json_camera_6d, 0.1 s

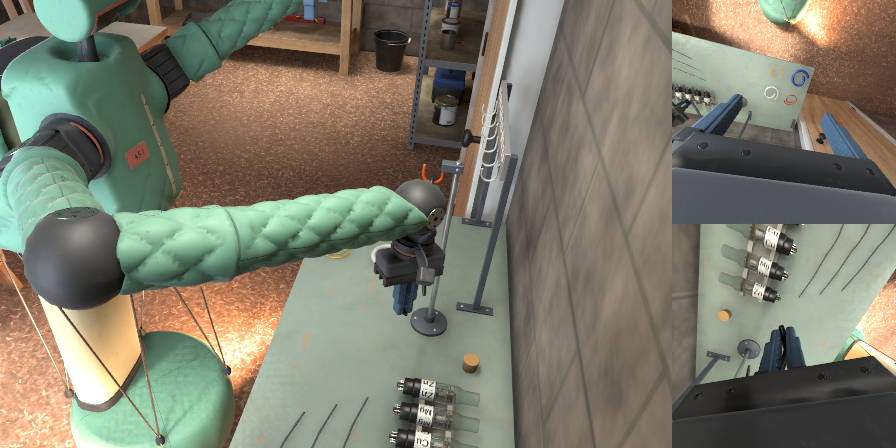R 120 146 1028, -5 84 55, -93 16 -33, 8. L -39 -449 1171, -3 79 61, 21 -59 78, 110. Camera 973, 3 -79 -61
{"right": {"position": [0.120, 0.146, 1.028], "rotation": [0.362, 0.525, -0.770, -0.931, 0.158, -0.331], "gripper": 0.008}, "left": {"position": [-0.039, -0.449, 1.171], "rotation": [-0.978, -0.153, 0.145, 0.208, -0.592, 0.779], "gripper": 0.110}}

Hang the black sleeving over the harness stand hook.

{"right": {"position": [0.127, 0.164, 1.081], "rotation": [0.359, 0.631, -0.687, -0.933, 0.231, -0.275], "gripper": 0.000}, "left": {"position": [-0.039, -0.450, 1.172], "rotation": [-0.978, -0.152, 0.145, 0.207, -0.591, 0.779], "gripper": 0.110}}
